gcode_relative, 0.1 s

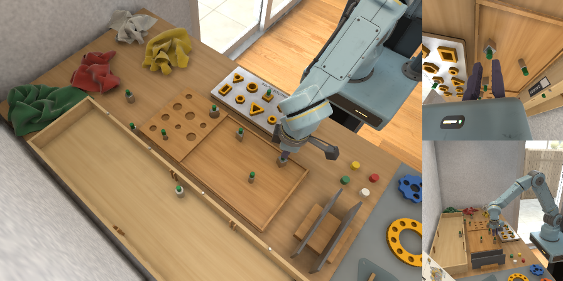R 560 55 90, -1 -1 -100, 90 43 -1, 19. Base. Camera 918 158 737, -35 -36 -87, -68 73 -3

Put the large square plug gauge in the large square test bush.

G91 G1 X0.4 Y0.1 Z-0.8
